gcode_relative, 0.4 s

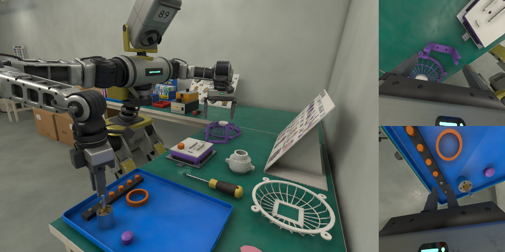R 302 -452 66, 0 0 -100, 97 -25 0, 20. L 384 117 132, 0 0 -100, -84 -54 0, 110. Base. Camera 690 -695 375, -47 82 -33, 86 50 3

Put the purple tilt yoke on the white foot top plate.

T1 G91 G1 X0.1 Y0.2 Z-1.4
T2 G91 G1 X-0.1 Y-0.5 Z-5.0
